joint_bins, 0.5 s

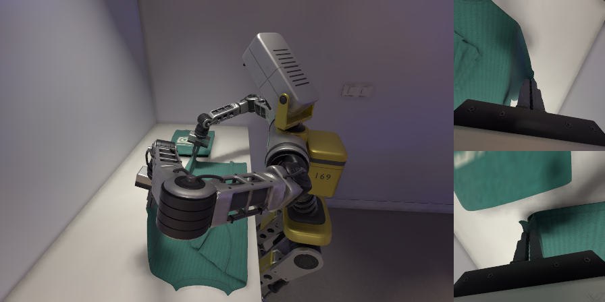R joints 85 59 -97 103 -107 66 -52, 497 -275 73, 31 5 -95, -94 -16 -31, 4. L joints 120 51 -119 116 87 -72 -17, 457 222 181, 31 6 -95, 94 15 32, 2. Torso joints 385. Base. Camera 111 682 685, 18 -85 -50, -98 -22 2

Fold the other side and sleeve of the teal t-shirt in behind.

126 142 128 148 115 119 137 6 141 139 125 167 115 123 157 2 129 128 128 128
